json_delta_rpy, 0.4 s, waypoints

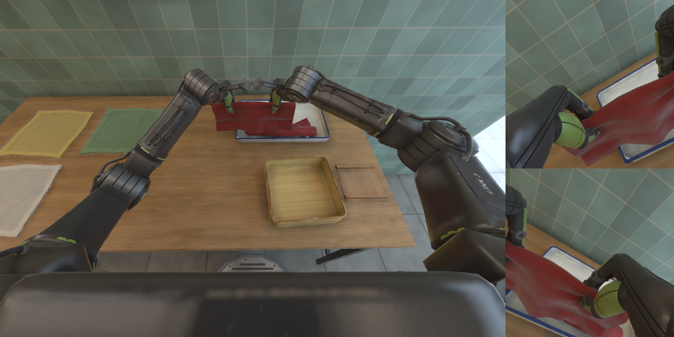R 626 -74 157, 18 14 -97, 98 -1 18, 1, tips 16 32 125, 24 50 126, 7 46 125, -10 43 56, -22 41 51. L 630 76 150, 18 -16 -97, -98 0 -18, 0, tips 16 -35 125, 25 -50 125, 6 -46 124, -10 -43 56, -22 -42 51. Base. Head 0 57. Camera 94 0 585, 54 0 -84, 0 -100 0

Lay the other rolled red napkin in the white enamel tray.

{"right": {"position": {"x": 0.9, "y": -0.2, "z": -0.4}, "rotation": {"roll": 0.1, "pitch": 0.3, "yaw": 0.5}, "grip": 0.00, "thumb": {"thumb_x": 0.9, "thumb_y": 21.2, "thumb_z": -6.9}, "index": {"index_x": -3.5, "index_y": -10.8, "index_z": -4.1}, "middle": {"middle_x": -2.0, "middle_y": -7.1, "middle_z": -4.0}, "ring": {"ring_x": -0.2, "ring_y": 0.3, "ring_z": -0.3}, "little": {"little_x": -0.1, "little_y": -0.2, "little_z": 1.4}}, "left": {"position": {"x": 1.0, "y": 0.0, "z": -0.1}, "rotation": {"roll": 0.1, "pitch": 0.4, "yaw": 0.1}, "thumb": {"thumb_x": 0.6, "thumb_y": -18.9, "thumb_z": -6.7}, "index": {"index_x": -3.3, "index_y": 8.7, "index_z": -3.6}, "middle": {"middle_x": -0.8, "middle_y": 5.1, "middle_z": -3.3}, "ring": {"ring_x": 0.7, "ring_y": 0.4, "ring_z": -0.3}, "little": {"little_x": 0.4, "little_y": 0.0, "little_z": 0.0}}, "base": {"forward": 1.8, "left": -6.6, "turn_left": 0.0}, "head": {"pan": -0.5, "tilt": -0.1}}
